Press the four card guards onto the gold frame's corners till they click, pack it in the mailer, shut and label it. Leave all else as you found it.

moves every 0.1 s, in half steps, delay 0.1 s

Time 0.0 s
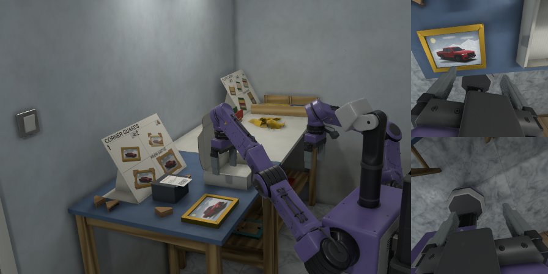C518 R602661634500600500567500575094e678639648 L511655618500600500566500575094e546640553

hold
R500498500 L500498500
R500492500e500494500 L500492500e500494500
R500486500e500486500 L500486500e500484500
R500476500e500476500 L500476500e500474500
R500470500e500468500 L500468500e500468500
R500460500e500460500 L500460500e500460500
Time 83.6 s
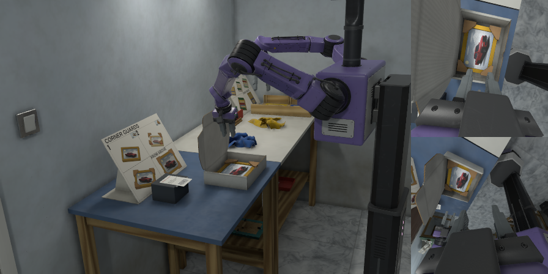C518 R561605728493589456599512509052e649557744 L518635670515593534590501457030e530544583

R402600550467566494500e433554501 L417372458534500483500
R406594548470562493487e432554495 L422376458532500483500
R421578541475554494500e443552493 L434396465528500485500
R441560531481540496500 L450418474521500488500
R464534519488526499500 L470452483513500492500
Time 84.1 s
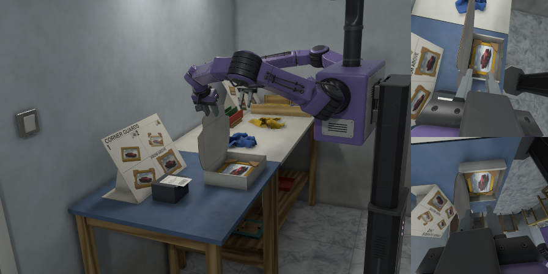C518 R541625738476579443593502464030e634568744 L502609661526580555590501457030e528549560

hold
hold
hold
hold
R467512501500498500500 L479514522
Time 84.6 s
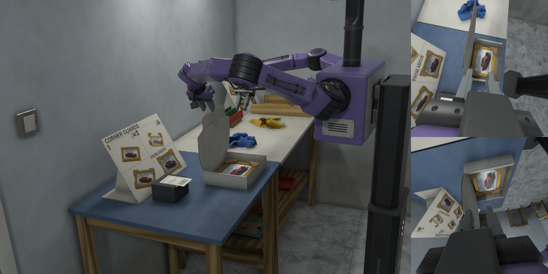C518 R538628740472577442590500456030e631572743 L499604660528577558590500457030e528551557

R438524500500498500503 L461526544500498500503
R419538493498498499500 L455538559
R422544488 L459546560498498499503
R442546478 L481546550
R463544469 L502544541
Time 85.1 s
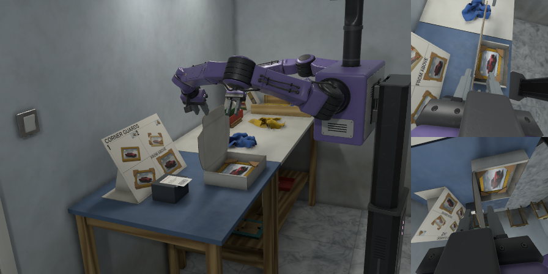C518 R525634738473576441590499457033e617577736 L492611669528577558590499457034e525554568

R480542466502500501500 L517542534
R486540468502500501467 L518538530502500501466
R489528477 L511528523
hold
hold
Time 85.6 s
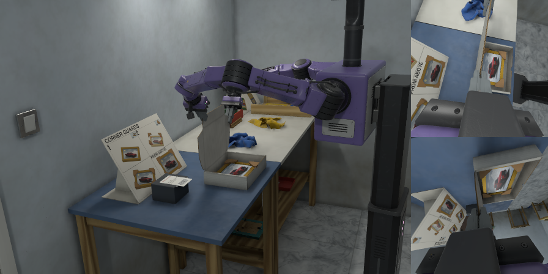C518 R521641733472577442590500457006e611582732 L494619676528577558590500457002e523558575

L503506502502500504500
L508508499511498525500
L514510495524498549500
L520512492532500568500
L523516492535500577500
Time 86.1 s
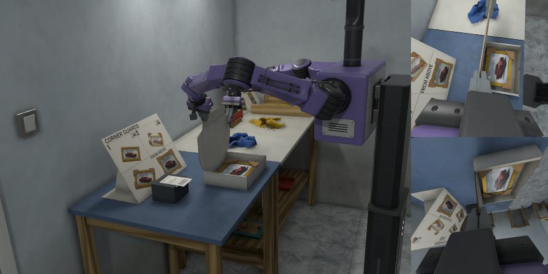C518 R521641732472576442590500457006e611582732 L495619675513575565589519459002e524555570

R495510496 L522520494537502579500
L522522496537502576500
L521526498536502573500e547410571
L518526498535502575500e539432602
L513528499535500577500
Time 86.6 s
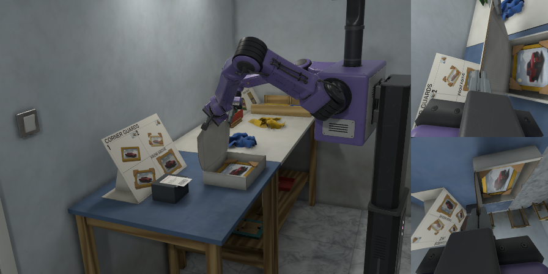C518 R521641732472577442590501457006e611582732 L500621673476550583561575473002e532541565

L508530503536500580500
L504532505537500579500
L504534505537500579500e448608561
L500532507537500579500e448630549
L499532509537500579500
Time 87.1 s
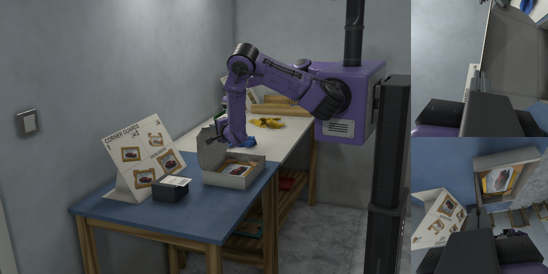C518 R521641732472577442590501457006e611582732 L502627671458504591505600498002e529547583

L496530512537500579500
L495530511538500577500
L493526513536500573500
L492524511532500565500
L495516511520500547500
